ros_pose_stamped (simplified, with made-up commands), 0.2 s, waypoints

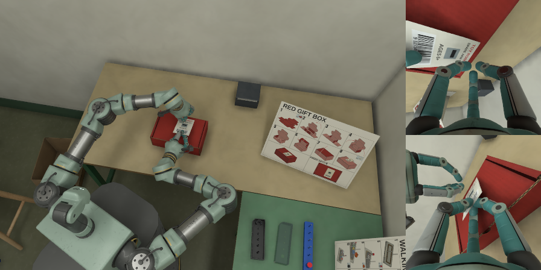R 583 19 878, 91 28 -32, -30 -11 -95, 0, tips 0 -8 146, 5 4 146, -6 4 146. L 674 59 895, 34 -3 -94, 17 99 3, 10, tips 0 13 147, 11 -7 147, -11 -6 147. Base. Camera 49 -450 2163, 40 26 -88, 56 -83 0
right_pose: {position: {x: 0.5833, y: 0.0187, z: 0.8784}, orientation: {x: -0.657, y: 0.477, z: -0.352, w: 0.465}}
right_gripper: {position: 0.0000}
right_thumb: {thumb_x: 0.0000, thumb_y: -0.0083, thumb_z: 0.1462}
right_index: {index_x: 0.0054, index_y: 0.0036, index_z: 0.1458}
right_middle: {middle_x: -0.0057, middle_y: 0.0035, middle_z: 0.1464}
left_pose: {position: {x: 0.6739, y: 0.0592, z: 0.8948}, orientation: {x: 0.086, y: 0.981, z: 0.001, w: 0.173}}
left_gripper: {position: 0.0101}
left_thumb: {thumb_x: 0.0000, thumb_y: 0.0134, thumb_z: 0.1465}
left_index: {index_x: 0.0114, index_y: -0.0065, index_z: 0.1466}
left_middle: {middle_x: -0.0110, middle_y: -0.0064, middle_z: 0.1467}
base: {forward: 0.0000, left: 0.0000, turn_left: 0.000}

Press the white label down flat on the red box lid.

right_pose: {position: {x: 0.5833, y: 0.0193, z: 0.8775}, orientation: {x: -0.656, y: 0.478, z: -0.352, w: 0.466}}
right_gripper: {position: 0.0005}
right_thumb: {thumb_x: 0.0000, thumb_y: 0.0019, thumb_z: 0.1409}
right_index: {index_x: -0.0066, index_y: -0.0033, index_z: 0.1379}
right_middle: {middle_x: 0.0081, middle_y: -0.0042, middle_z: 0.1374}
left_pose: {position: {x: 0.6739, y: 0.0592, z: 0.8868}, orientation: {x: 0.086, y: 0.981, z: 0.001, w: 0.173}}
left_gripper: {position: 0.0099}
left_thumb: {thumb_x: 0.0000, thumb_y: 0.0129, thumb_z: 0.1467}
left_index: {index_x: 0.0113, index_y: -0.0071, index_z: 0.1470}
left_middle: {middle_x: -0.0111, middle_y: -0.0065, middle_z: 0.1468}
base: {forward: 0.0000, left: -0.0001, turn_left: -0.001}
